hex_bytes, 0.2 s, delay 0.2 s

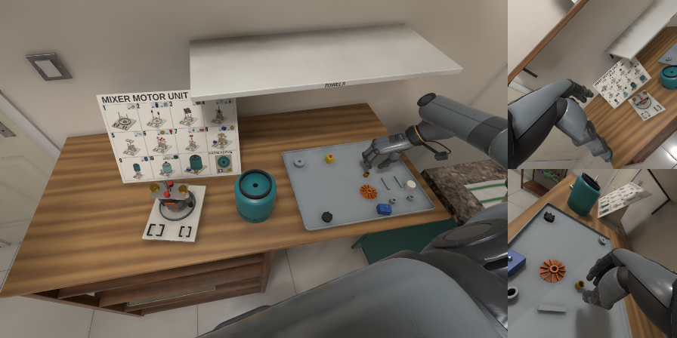R 420 628 482, 0 100 0, -98 0 19, 20, tips 17 29 124, 25 65 125, 6 65 125, -13 40 67. L -423 105 137, -1 100 0, -1 0 -100, 96, tips 17 13 122, 29 -106 123, 6 -107 125, -18 -107 121. Base. Head -20 54. Camera 1590, 0 80 59, 100 0 0

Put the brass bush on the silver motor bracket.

832843851800800800C98800800800800800800800800800800800800800800800800800800000800800800800800800800800800800800800800800800800800
